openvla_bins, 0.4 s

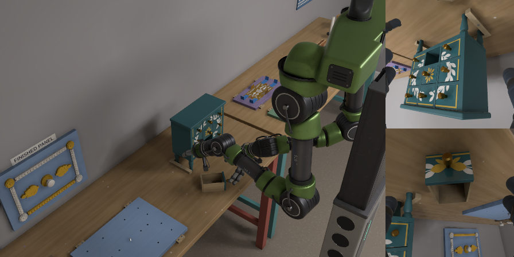R 167 186 1869, -61 68 42, 12 60 -79, 124, tips 0 -71 145, 12 70 147, -12 70 147. L 35 106 1769, -3 18 98, -100 7 -4, 126, tips 0 72 145, 12 -71 147, -12 -71 147. Base. Camera 1375, -2 -79 -61

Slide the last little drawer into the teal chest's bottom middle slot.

120 139 135 128 126 128 208 128 138 128 128 120 128 128 118 128 128 127 128 128 128 128 254 128 128 128 128 128 128 128 128 128 128 128 128
